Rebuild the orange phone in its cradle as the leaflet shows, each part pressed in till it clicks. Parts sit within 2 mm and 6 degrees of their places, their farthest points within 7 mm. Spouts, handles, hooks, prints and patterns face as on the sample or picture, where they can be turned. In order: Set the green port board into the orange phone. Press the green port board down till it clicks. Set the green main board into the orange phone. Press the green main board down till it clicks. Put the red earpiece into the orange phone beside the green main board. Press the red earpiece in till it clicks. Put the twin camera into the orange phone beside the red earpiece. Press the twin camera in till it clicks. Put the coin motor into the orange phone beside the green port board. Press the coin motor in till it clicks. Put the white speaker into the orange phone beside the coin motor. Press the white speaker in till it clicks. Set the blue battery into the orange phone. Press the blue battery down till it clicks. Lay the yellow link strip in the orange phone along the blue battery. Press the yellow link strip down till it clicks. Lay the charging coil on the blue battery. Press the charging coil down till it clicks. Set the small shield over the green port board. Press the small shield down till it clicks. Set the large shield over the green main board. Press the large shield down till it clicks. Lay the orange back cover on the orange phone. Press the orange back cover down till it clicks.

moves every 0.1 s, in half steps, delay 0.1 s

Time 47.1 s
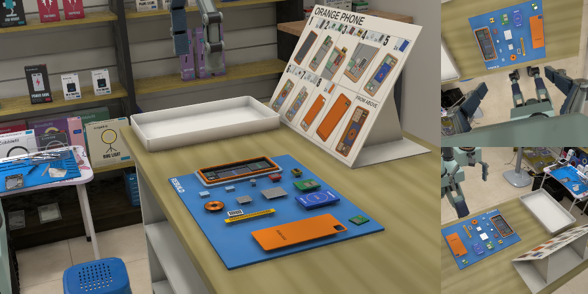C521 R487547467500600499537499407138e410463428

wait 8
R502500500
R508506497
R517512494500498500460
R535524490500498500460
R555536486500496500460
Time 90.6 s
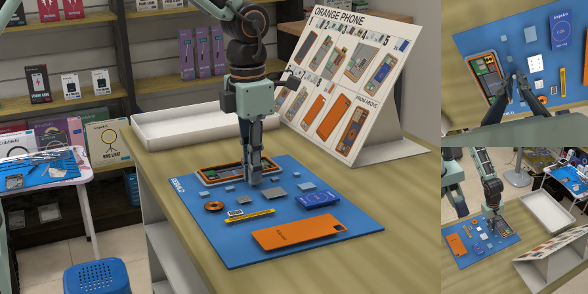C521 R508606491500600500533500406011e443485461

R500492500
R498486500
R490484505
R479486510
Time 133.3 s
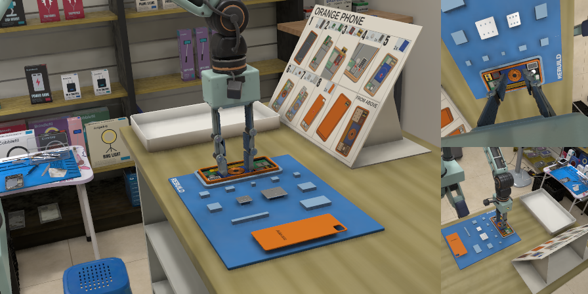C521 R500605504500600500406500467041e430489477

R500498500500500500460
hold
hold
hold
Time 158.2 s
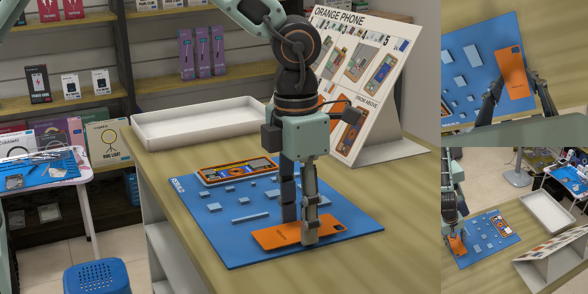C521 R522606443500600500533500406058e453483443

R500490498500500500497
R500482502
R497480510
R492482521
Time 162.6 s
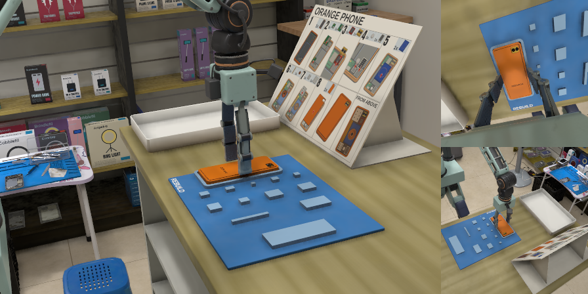C521 R501604506500600499533499405064e438486468

R500498500500500500460
R500500500500500500460
R500500500500500500460
R500500500500500500461
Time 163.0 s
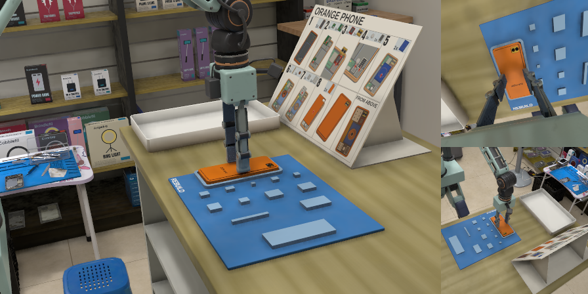C521 R501604506500600499533499405039e438486468

hold
hold
hold
hold
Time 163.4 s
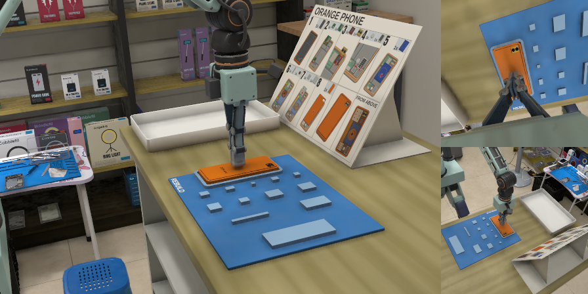C521 R501603506500600499533499405000e438486468

hold
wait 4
R500502500
R500506500
R500510500
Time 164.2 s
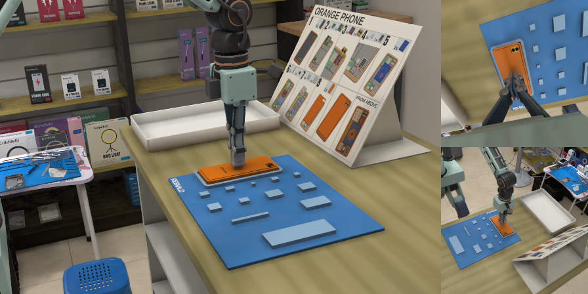C521 R501604506500600499533499405000e438486468

R500514500
R500516500
R500522502
R502530502
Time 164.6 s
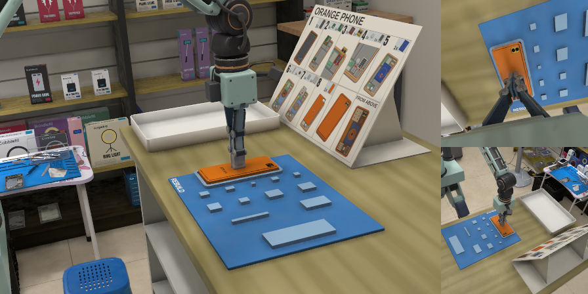C521 R501605506500600499533499405000e439487468

R502534502
R502538502
hold
R502536502
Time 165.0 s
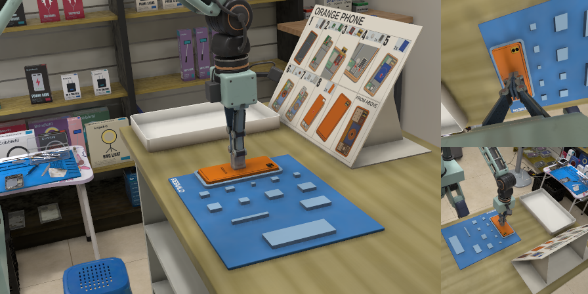C521 R501605506500600499533499405000e439488469

R500520502
R500506502
R500504500
R500504500
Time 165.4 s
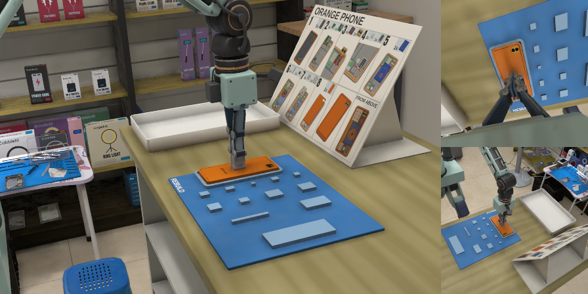C521 R501605506500600499533499405000e439487468

hold
hold
R500496500
R500486500500500500540
R498474500500500500540
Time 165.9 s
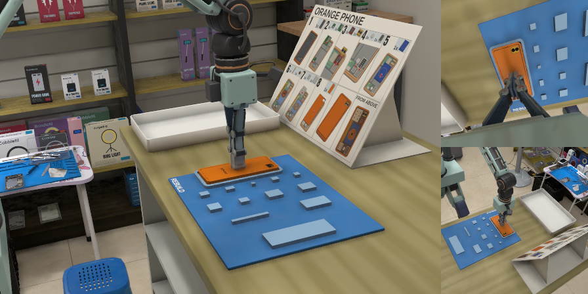C521 R501605506500600499533499406000e439487468

R496464498500500500540
R491448491500500500540
R484436482500500500540
R475428473500500500540
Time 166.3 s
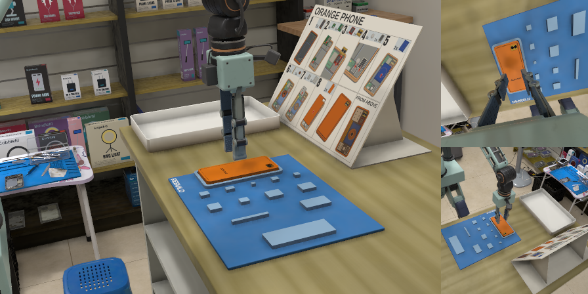C521 R500595504500600499533499405044e436483465

R466430467500500500529
R466444467
R471462471
R482482484
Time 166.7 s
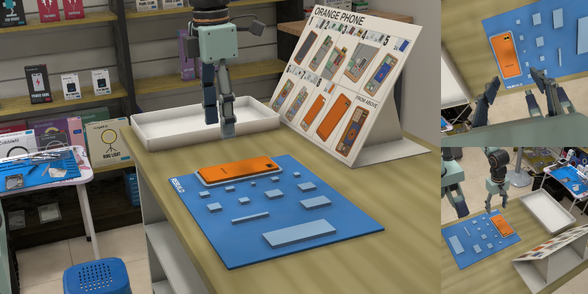C521 R493581497501600500533500406080e427474455

hold
hold
hold
hold
